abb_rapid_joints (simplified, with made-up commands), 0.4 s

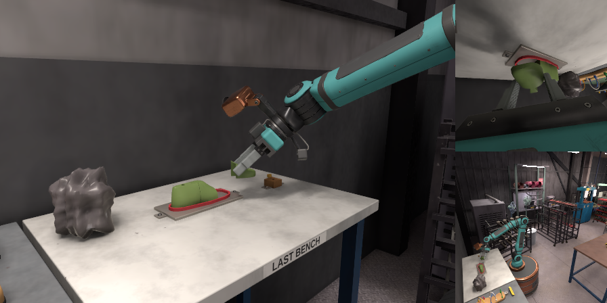R joints -19 -18 132 51 45 -80, 480 270 84, 27 67 -69, -93 37 0, 51. Camera -236 592 287, 91 -37 -20, -38 -93 -1
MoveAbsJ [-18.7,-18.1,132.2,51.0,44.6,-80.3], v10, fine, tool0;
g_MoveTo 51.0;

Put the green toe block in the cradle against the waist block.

MoveAbsJ [-16.8,-11.1,126.2,51.9,60.9,-97.5], v80, fine, tool0;
g_MoveTo 45.0;
